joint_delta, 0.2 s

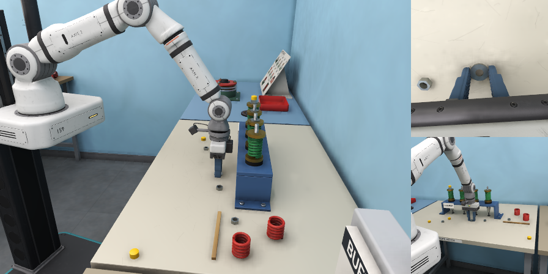R joints -13 61 84 0 34 0, 655 132 12, 0 0 -100, -23 97 0, 28. Torso joints 591. Base. Camera 928 -724 507, -32 87 -38, 94 35 1

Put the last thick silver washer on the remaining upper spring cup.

R500485507500508500472 B500500500
